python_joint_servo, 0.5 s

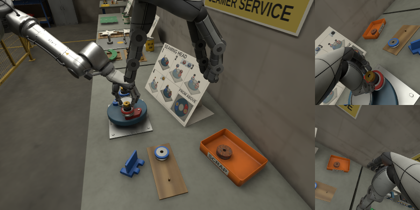R joints 120 28 -65 65 -99 97 -118, 602 116 1332, 0 0 -100, 100 0 0, 104, tips 9 -10 133, 25 112 135, 7 113 135, -11 113 131. L joints 44 118 -67 133 71 -27 38, 473 495 1006, -1 0 -100, -99 17 1, 34, tips 14 -26 134, 26 -75 135, 7 -76 135, -11 -44 71. Torso joints 710. Camera 566 -138 1457, 5 80 -60, 100 -8 -2
right.servo_j([2.101, 0.486, -1.139, 1.132, -1.724, 1.687, -2.057])
right.gripper.move(0.104)
right.move_thumb(0.009, -0.010, 0.133)
right.move_index(0.025, 0.112, 0.135)
right.move_middle(0.007, 0.113, 0.135)
right.move_ring(-0.011, 0.113, 0.131)
left.servo_j([0.776, 2.067, -1.176, 2.328, 1.241, -0.463, 0.666])
left.gripper.move(0.034)
left.move_thumb(0.014, -0.026, 0.134)
left.move_index(0.026, -0.075, 0.135)
left.move_middle(0.007, -0.076, 0.135)
left.move_ring(-0.011, -0.044, 0.071)
torso.move(0.710)

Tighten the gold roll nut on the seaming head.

right.servo_j([2.101, 0.486, -1.139, 1.130, -1.725, 1.687, -2.058])
left.servo_j([0.822, 1.915, -1.151, 2.464, 0.838, -1.198, 1.841])
left.move_thumb(0.015, -0.026, 0.134)
